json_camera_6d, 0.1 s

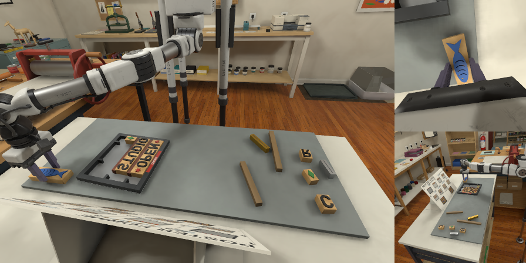R -469 126 588, 4 81 58, -15 58 -80, 42. Base. Camera 469, -4 -81 -59
{"arm": {"position": [-0.469, 0.126, 0.588], "rotation": [0.987, 0.053, -0.149, -0.152, 0.584, -0.797], "gripper": 0.042}, "base": [0.000, 0.000, 0.000]}

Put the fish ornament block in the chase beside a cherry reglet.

{"arm": {"position": [-0.469, 0.125, 0.587], "rotation": [0.987, 0.054, -0.148, -0.151, 0.584, -0.798], "gripper": 0.033}, "base": [0.000, 0.000, 0.000]}
